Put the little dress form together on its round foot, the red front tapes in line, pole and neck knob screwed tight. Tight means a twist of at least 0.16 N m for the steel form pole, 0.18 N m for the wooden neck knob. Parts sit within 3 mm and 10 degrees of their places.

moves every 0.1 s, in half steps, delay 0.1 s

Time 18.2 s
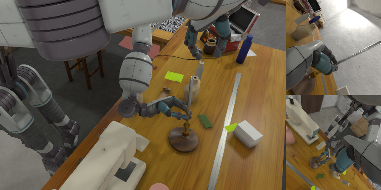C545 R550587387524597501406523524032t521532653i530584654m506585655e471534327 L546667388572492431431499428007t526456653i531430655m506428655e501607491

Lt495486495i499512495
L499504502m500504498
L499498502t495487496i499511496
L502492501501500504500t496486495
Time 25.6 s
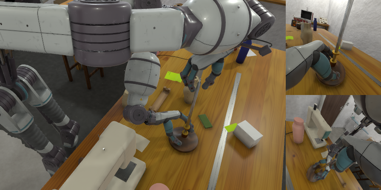C545 R550619385500600500401500489025t521535653i530581655m506581655e481551345 L549698386559569458432515429064t523484653i530400655m505399654e506592472

R507500498500502500500t500505500i500494500
R509500498500504500500t500506500i500494500m500494500 Lt490502500
R508502500500506500500t500506500i500494500m500494500
R508502500500508500500t500505500i500493500m500494500 Lm498502501
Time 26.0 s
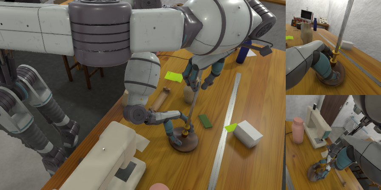C545 R551619385500600500400500492009t522543654i530572655m506573655e481551345 L549698386559569458431514429064t522484653i530400655m505399654e506592472

R507502498500518500500t500506500i500493500m500494500
R505500497500536500500t500506499i500494499m500499499 Lt490503499m499502501
R503502497500560500500t500504499e489504464
R501502496500588500500t500507497i500495498m500495497 Lm499501500
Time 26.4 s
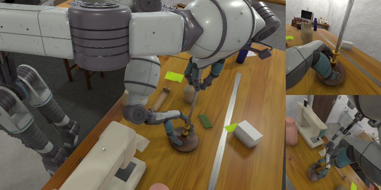C545 R551619385500600500401500517001t521547654i530565655m506572655e480553342 L549698386559569458432515428064t522485653i530400655m505400655e506592472

R501502498501606498500t502514495i500491497m500491497e466502406 Lt489502499
R501502498502612499500t502520492i499487495m501489496
R500498500502614499500t502519493i499489495e442488380
R500498500504614499500i499489495e432478378
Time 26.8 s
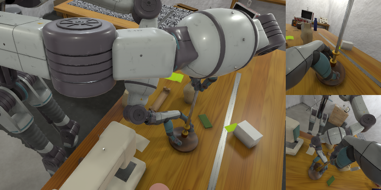C545 R550619385500600498442502582000t521550652i530562654m506570655e472552322 L549698386559569458432514428064t522484653i530400655m505400655e506592472

R501498502505612497500 Lt489502499m499501500
R503498503505610497500t503519493e427460403
R505498504505602497500 Lt488502499
R507498504505590495500e447430452
